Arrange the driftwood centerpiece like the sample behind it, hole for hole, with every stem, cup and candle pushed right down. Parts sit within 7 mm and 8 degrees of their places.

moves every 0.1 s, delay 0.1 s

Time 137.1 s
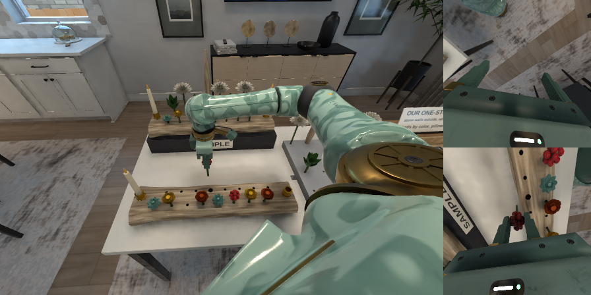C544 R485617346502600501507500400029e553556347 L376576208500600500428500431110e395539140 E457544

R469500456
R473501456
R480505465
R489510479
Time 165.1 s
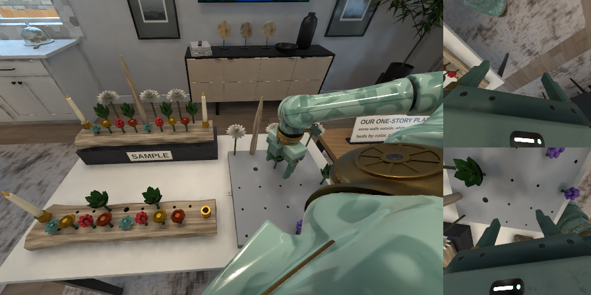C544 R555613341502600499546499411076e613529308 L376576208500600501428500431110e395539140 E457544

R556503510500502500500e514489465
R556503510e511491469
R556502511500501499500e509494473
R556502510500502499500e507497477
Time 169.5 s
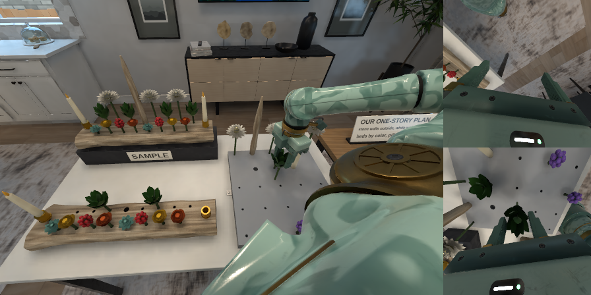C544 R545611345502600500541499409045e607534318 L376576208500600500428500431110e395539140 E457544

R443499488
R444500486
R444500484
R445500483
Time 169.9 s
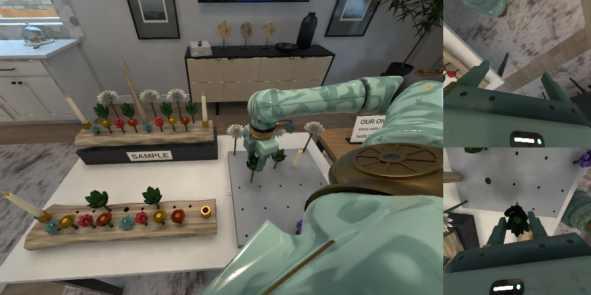C544 R521610340502600500541499409045e591546334 L376576208500600500428500431110e395539140 E457544

R445499481e447521529
R445499480e444517525
R445499480
R446500479
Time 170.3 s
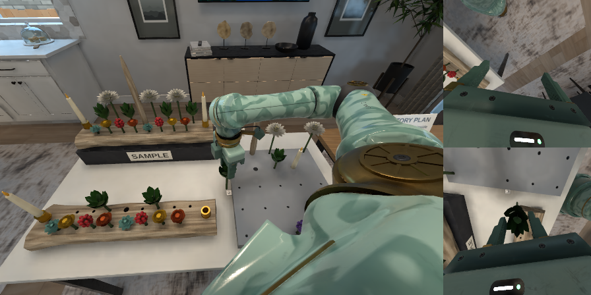C544 R501610333502600500541500409045e568556344 L376576208500600500428500431110e395539140 E457544

R446500480
R448500480
R453501482
R468506487
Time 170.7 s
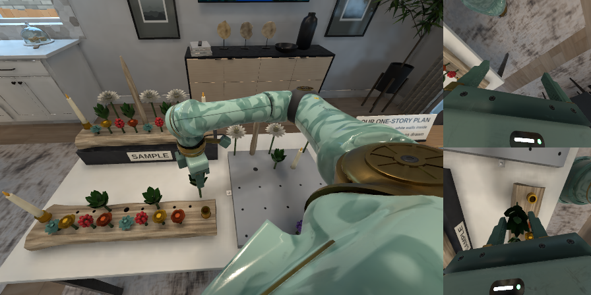C544 R479610325502600501541500409045e544559347 L376576208500600500428500431110e395539140 E457544

R484511494
R495510498
hold
R501502500
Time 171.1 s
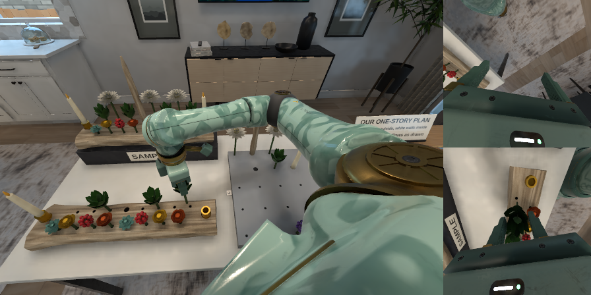C544 R472613323501600501541500409045e539561346 L376576208500600500428500431110e395539140 E457544

hold
hold
hold
R504506502
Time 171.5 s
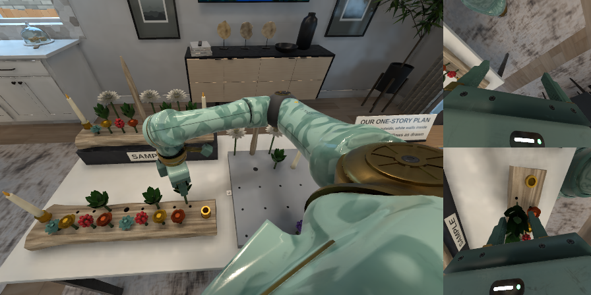C544 R472613323501600501541500409045e539561346 L376576208500600500428500431110e395539140 E457544

R507511503
R506515503
R502515501
R500517500
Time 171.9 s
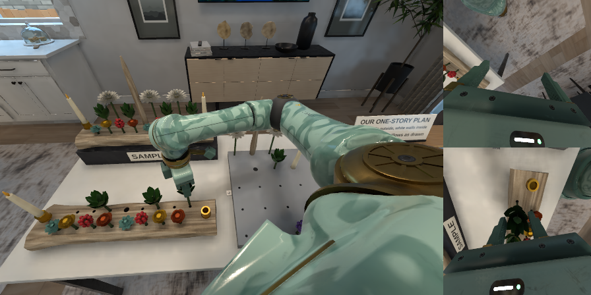C544 R474618324501600501541500409045e542564346 L376576208500600500428500431110e395539140 E457544

R500518500
R501518500
R500517500
R500515500
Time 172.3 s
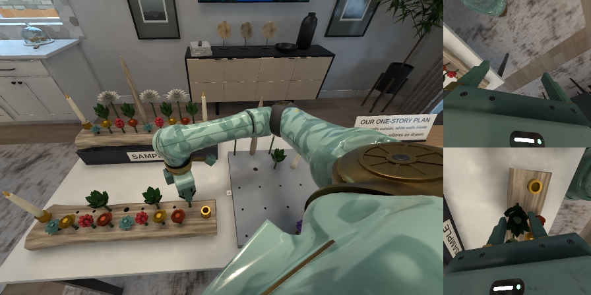C544 R474625324501600501541500409045e542568344 L376576208500600500428500431110e395539140 E457544

R500512499
R500507500
hold
hold
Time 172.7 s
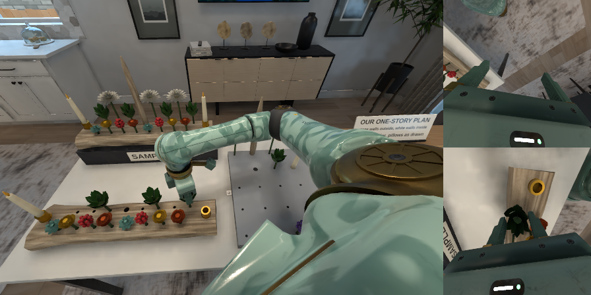C544 R474627324501600501541500409045e542570344 L376576208500600501428500431110e395539140 E457544

hold
R501502500500500500527
hold
hold
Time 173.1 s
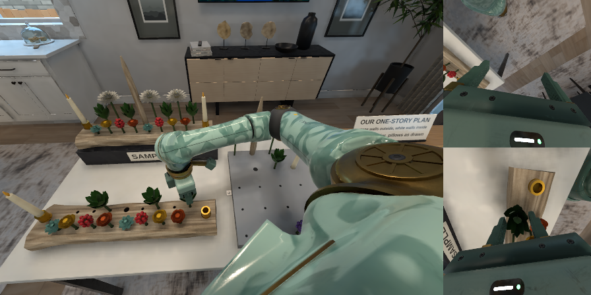C544 R474628324501600501541500409072e543570344 L376576208500600500428500431110e395539140 E457544

hold
R500500499
R500494499
R500486500
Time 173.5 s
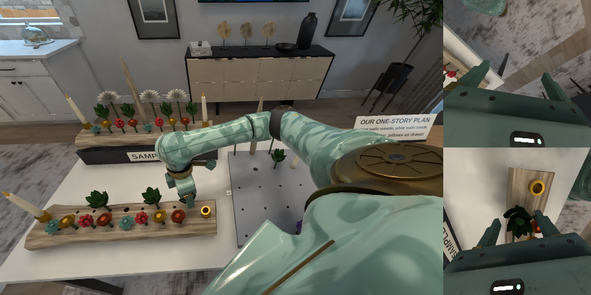C544 R474627323501600501541500409072e542569344 L376576208500600500428500431110e395539140 E457544

R500474501e497486505
R501465501
R510466505500502500500
R523474511500505500500
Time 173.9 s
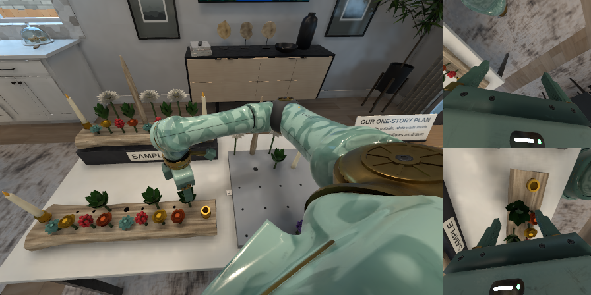C544 R476614324501600501540500408072e544562346 L376576208500600501428500431110e395539140 E457544

R537485517500508500500
R545493522500510500500
R550497524500512499500
R551497524500512499526
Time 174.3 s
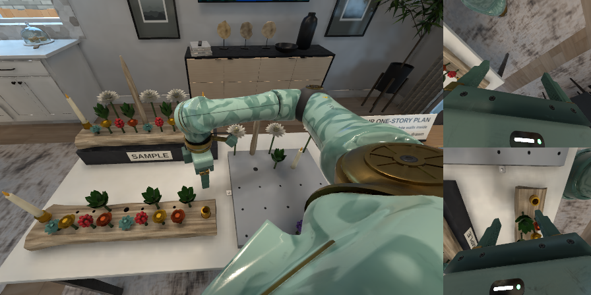C544 R493609333501600501527501404072e563556346 L376576208500600501428500431110e395539140 E457544

R551497524500511499500
R550497524500511500500
R550497525500512500500
R551498525500512500500
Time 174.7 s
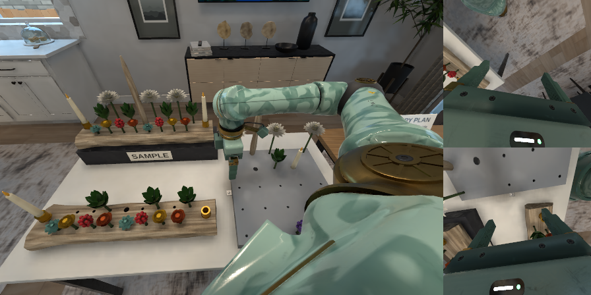C544 R514607342501600501510501401098e585548338 L376576208500600501428500431110e395539140 E457544

R551498524500512499500
R549497524500512499500
R545497524500515500500
R543498525500517500500
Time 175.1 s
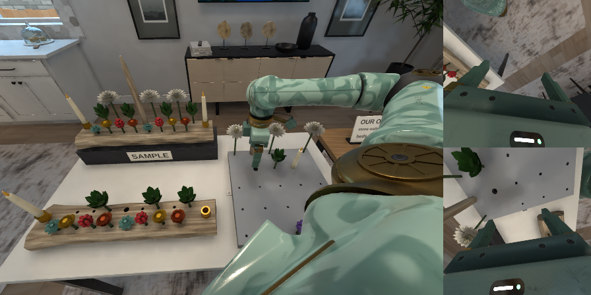C544 R534605352501600500492500400098e600540327 L376576208500600501428500431110e395539140 E457544

R541498528500516499500
R539497532500514499500
R537497537500511500500
R535497542500509500500
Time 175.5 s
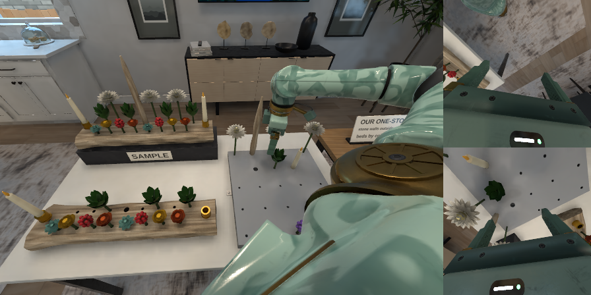C544 R550604365501600499472500404098e605536321 L376576208500600501428500431110e395539140 E457544

R531498546501508500500
R525498548501508499500
R518499547501508499500
R511501543500508499500
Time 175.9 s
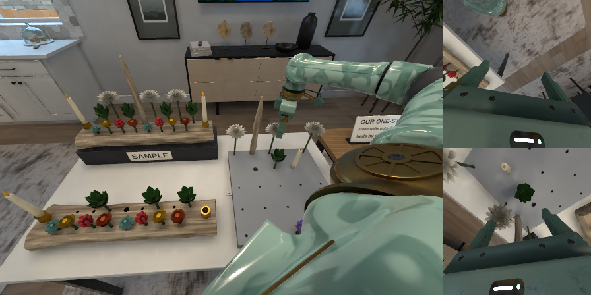C544 R562602384502600499460500408098e601539326 L376576208500600501428500431110e395539140 E457544

R506506530
R502512516501502500500
R501510506
hold
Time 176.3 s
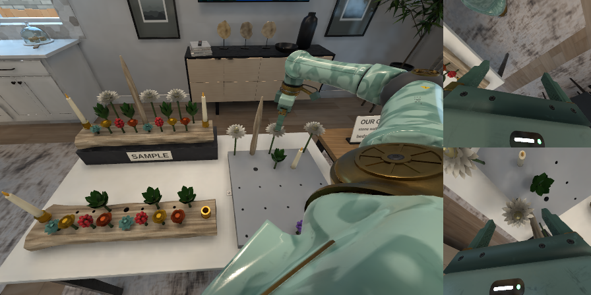C544 R563605393502600499456500410098e596542330 L376576208500600500428500431110e395539140 E457544

hold
hold
R497512501
R494523501
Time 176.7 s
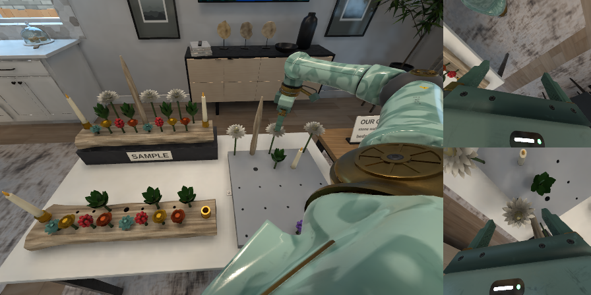C544 R563606393502600500456500410098e596543331 L376576208500600501428500431110e395539140 E457544

R494530501
R496529501
R499525501
R500520500
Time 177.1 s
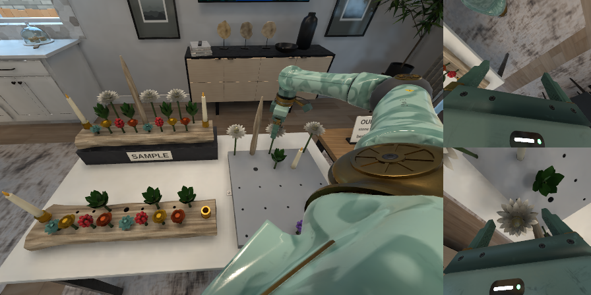C544 R561618394502600499456500410098e593546332 L376576208500600500428500431110e395539140 E457544

R500513499
R500508499
hold
hold
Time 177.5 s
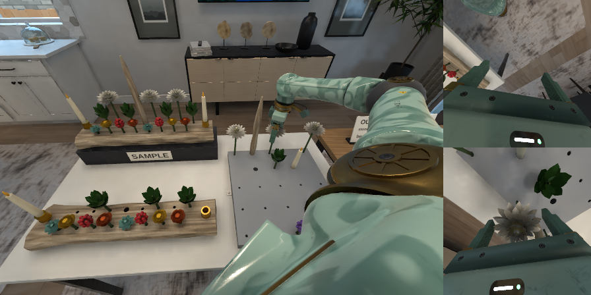C544 R561621393502600499456500410098e593547333 L376576208500600500428500431110e395539140 E457544

hold
R500501500500500500480
hold
hold
hold
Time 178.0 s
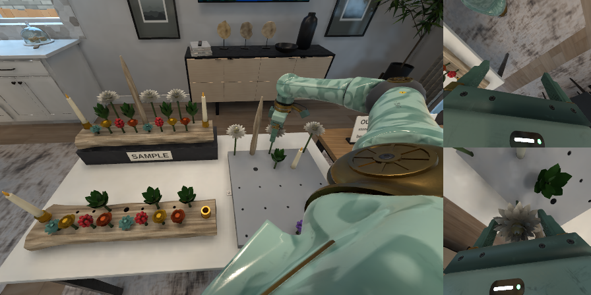C544 R561621393502600499456500410083e593547333 L376576208500600500428500431110e395539140 E457544

R500497500
R500490500500500500495
R501482500
R500476500
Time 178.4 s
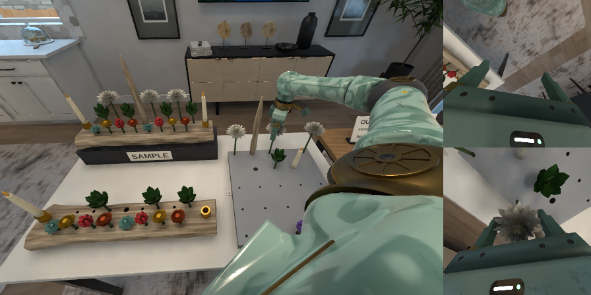C544 R561616393502600499456500410083e593546332 L376576208500600500428500431110e395539140 E457544

R500470500
R500464500
R501457500
R500451500
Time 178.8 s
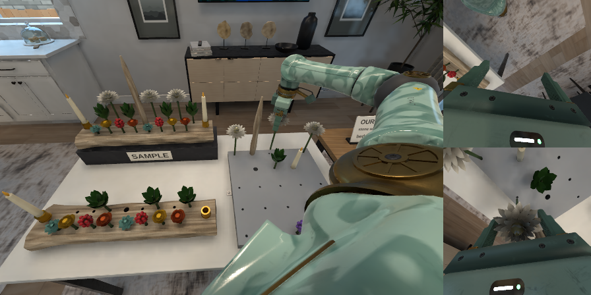C544 R561602394502600500456501410083e595542331 L376576208500600500428500431110e395539140 E457544

R500447500
R500445499
R497446498
R492447496
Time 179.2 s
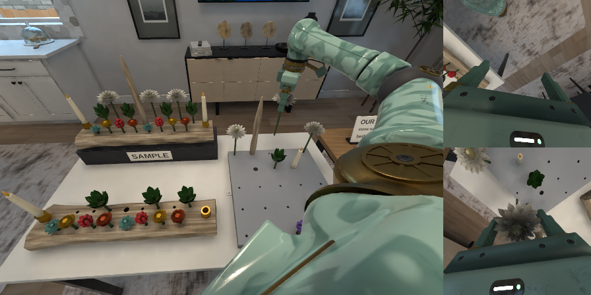C544 R560576393502600500456501410083e594541332 L376576208500600500428500431110e395539140 E457544

R481456490
R467471482e488494509 Le500499501
R457489476
R454503473
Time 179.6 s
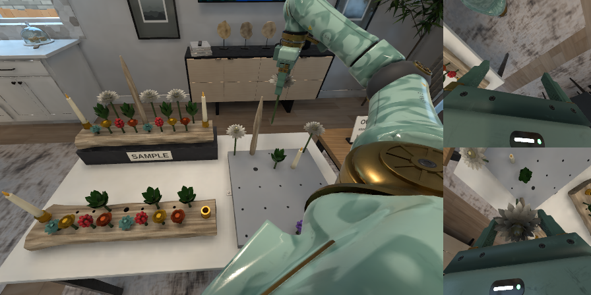C544 R549566388502600501456502410083e590539335 L376576208500600500428500431110e395539140 E457544

R452514472499500500500
R451519473
R451520473
R452519472
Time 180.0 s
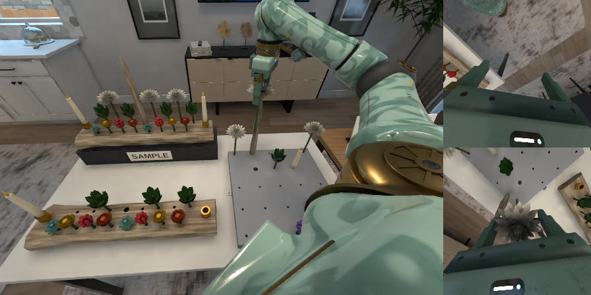C544 R527572375502600501456502410083e584541338 L376576208500600500428500431110e395539140 E457544

R452518472
R452518473
R452518473
R453518473
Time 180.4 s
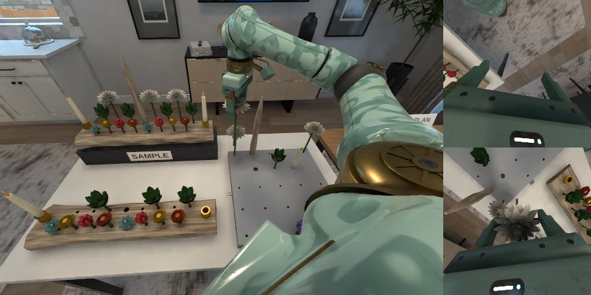C544 R509578366502600501456502410083e574543344 L376576208500600500428500431110e395539140 E457544

R453518473
R454517472
R454517471
R455517470
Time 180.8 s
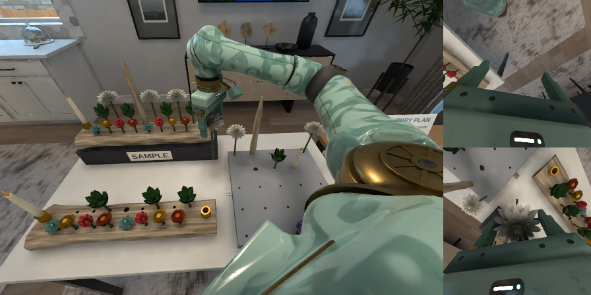C544 R487586353502600501456502410083e559546348 L376576208500600500428500431110e395539140 E457544

R457517467
R459517465e458510501
R461516463
R463517462
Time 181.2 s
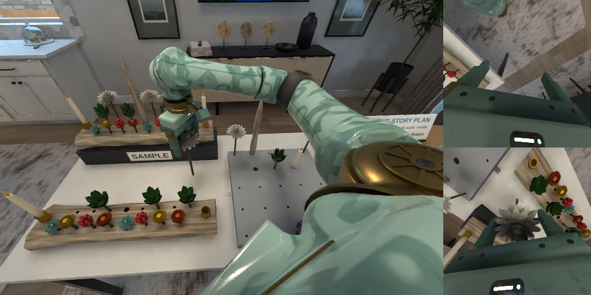C544 R472592341502600501456502410083e541551349 L376576208500600500428500431110e395539140 E457544

R466517461
R469516461
R478516468
R488516481
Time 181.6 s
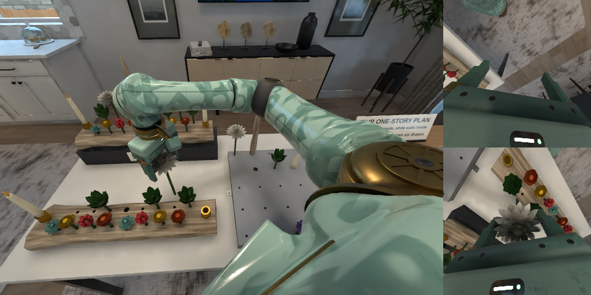C544 R460599326502600502456502410083e527554346 L376576208500600500428500431110e395539140 E457544

R496513493e495510497
R500507499
R501503500
hold
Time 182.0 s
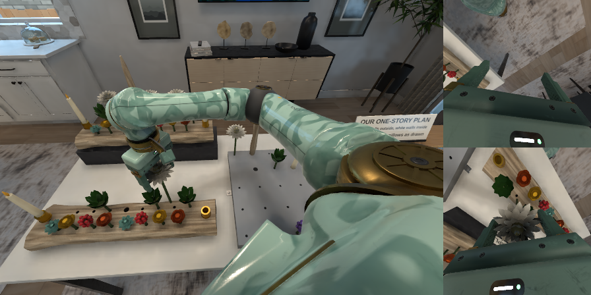C544 R458602324501600501456502410083e525557345 L376576208500600500428500431110e395539140 E457544

hold
R504505498
R507510497
R506514497
R503515499
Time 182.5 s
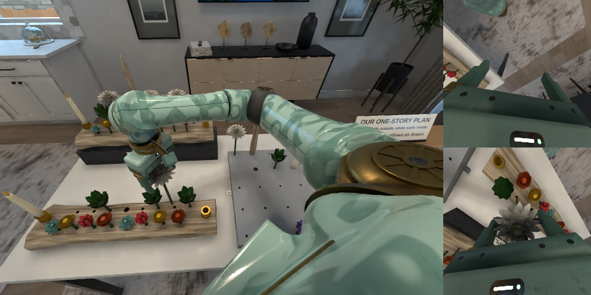C544 R460605323501600501456502410083e527559345 L376576208500600500428500431110e395539140 E457544

R501517500
R500518500
R500518500
R500517500
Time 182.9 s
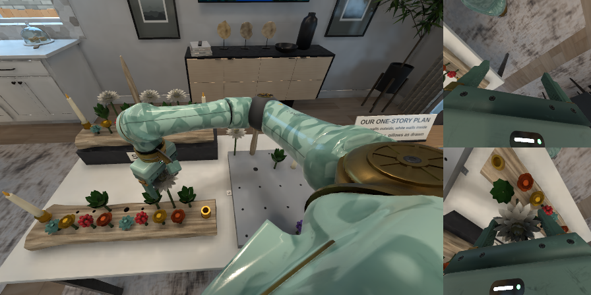C544 R460612323501600501456502410083e528563344 L376576208500600500428500431110e395539140 E457544

R501515500
R500512500
R500507500
hold
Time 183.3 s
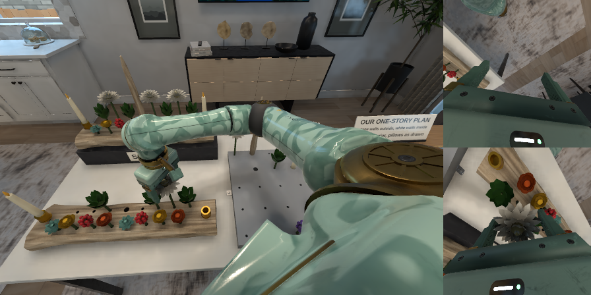C544 R460616323501600501456502410083e528566343 L376576208500600500428500431110e395539140 E457544

hold
hold
R501501500
hold
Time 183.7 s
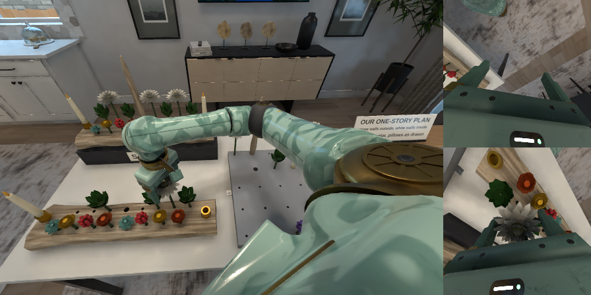C544 R460616323501600501456502410083e528566343 L376576208500600500428500431110e395539140 E457544

R500501500500500500513
hold
hold
hold
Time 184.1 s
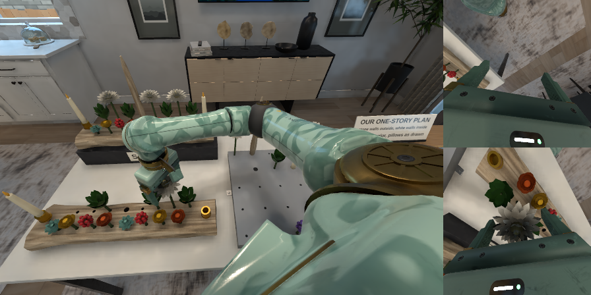C544 R460616323501600501456502410096e528566343 L376576208500600500428500431110e395539140 E457544

R501499500
R501492500
R500483500
R500470499e497480506
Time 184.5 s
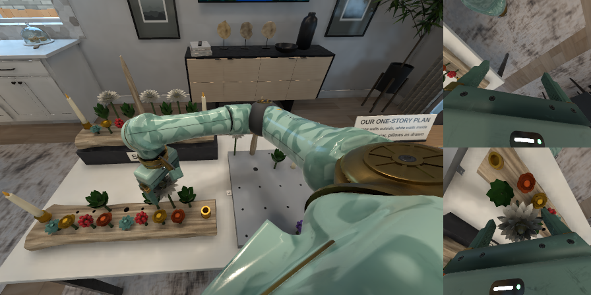C544 R460613323501600501456502410096e528564344 L376576208500600500428500431110e395539140 E457544

R504463501
R514467505500498500500
R526478511500496500500
R540493516499495500500
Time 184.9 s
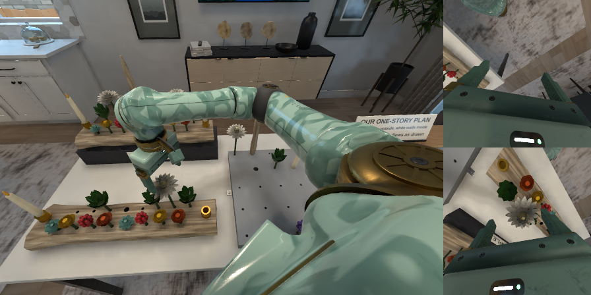C544 R466599325501600502458502409096e533555347 L376576208500600501428500431110e395539140 E457544

R549503520499495499500
R553507521500494499500
R553508521500493499500e558502495
R553508521500493500500
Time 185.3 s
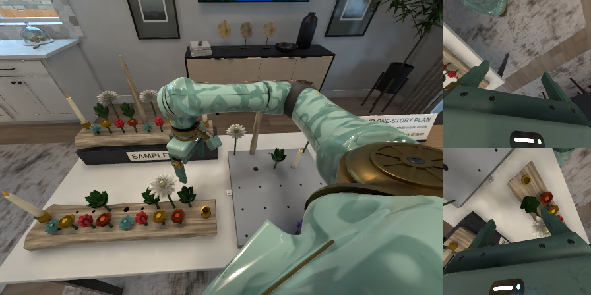C544 R486600333501600501466501406096e556555347 L376576208500600501428500431110e395539140 E457544

R554508522500494500460
R554508522500494499460
R553508522500494499460
R552507521500494499480
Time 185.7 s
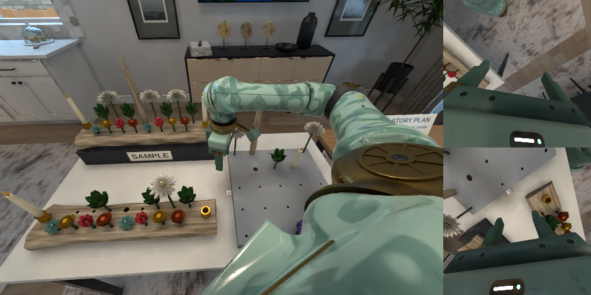C544 R508603342501600500475500403051e580552340 L376576208500600501428500431110e395539140 E457544

R553507521500494500500
R553507522500493500500
R553507522501493500500
R553507521501493499500
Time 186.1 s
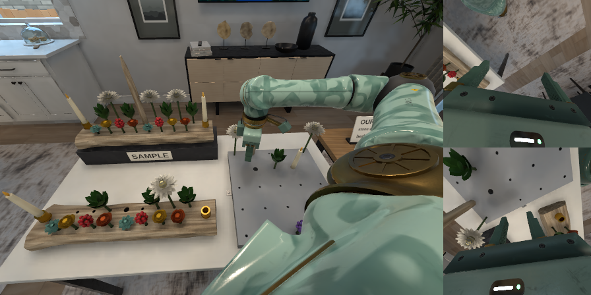C544 R533606351501600500485500401040e597541329 L376576208500600501428500431110e395539140 E457544

R553507521500494499500
R552507521500494500500
R553507521500493500500e518484476
R553507521500493500500e514488479
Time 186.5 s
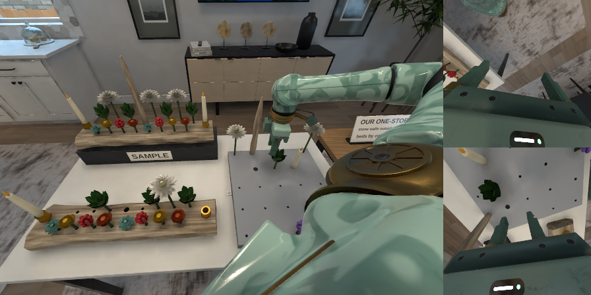C544 R553608359502600499493499400040e606532319 L376576208500600501428500431110e395539140 E457544

R553507521500493500500e511490482
R553508521501494499500e508492486
R551507521501494499500e506496490
R546507519500494500500
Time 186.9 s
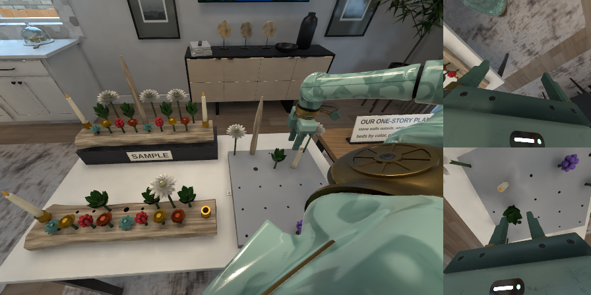C544 R577611368502600499503499400040e610529313 L376576208500600501428500431110e395539140 E457544

R538508515500494500500
R523512509
R511513504
R503509501
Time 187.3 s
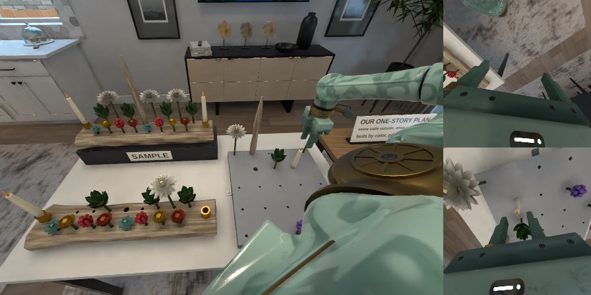C544 R585615371502600498507498400040e610530313 L376576208500600501428500431110e395539140 E457544

hold
hold
R497513500
R495525500
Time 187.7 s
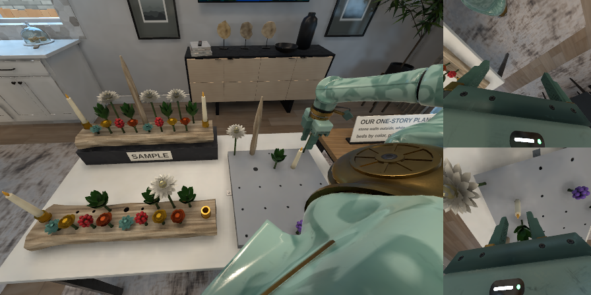C544 R585617372502600499507499400040e610530314 L376576208500600501428500431110e395539140 E457544

R494532500
R496532500
R498528499
R500522499
